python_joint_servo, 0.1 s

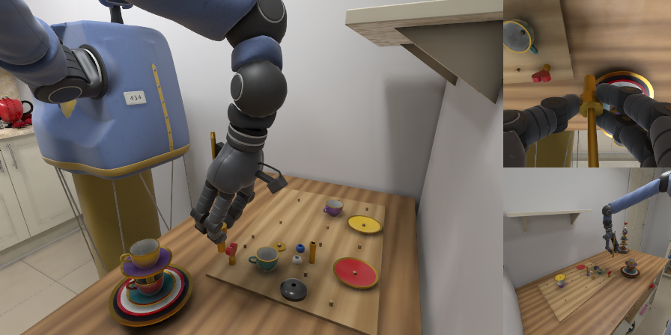R joints 124 37 -132 106 -72 37 -117, 670 -276 197, -33 3 -94, -6 -100 -1, 13, tips 0 -17 176, 15 18 177, -15 19 177. Torso joints 663. Base. Camera 954 -622 475, -50 79 -35, 85 53 -1
arm.servo_j([2.160, 0.645, -2.309, 1.852, -1.252, 0.652, -2.038])
arm.gripper.move(0.013)
arm.move_thumb(0.000, -0.017, 0.176)
arm.move_index(0.015, 0.018, 0.177)
arm.move_middle(-0.015, 0.019, 0.177)
torso.move(0.663)
base.move(0.000, 0.000, 0.000)

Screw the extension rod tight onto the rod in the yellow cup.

arm.servo_j([2.202, 0.645, -2.338, 1.915, -1.277, 0.643, -2.169])
arm.gripper.move(0.000)
arm.move_thumb(0.000, -0.001, 0.169)
arm.move_index(0.015, 0.006, 0.173)
arm.move_middle(-0.015, 0.005, 0.172)
torso.move(0.664)
